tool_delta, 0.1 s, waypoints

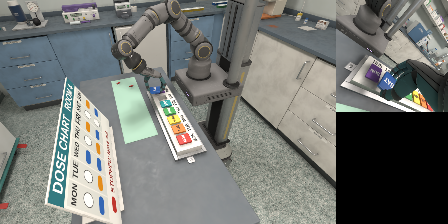R -67 458 664, 2 100 0, 100 -2 4, 41, tips 13 12 104, 17 65 105, 3 66 105. Base. Camera 536, -2 67 74, 100 2 0

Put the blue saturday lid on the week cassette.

R491522500500500477486t501522496i500486497m500493498 B500499500
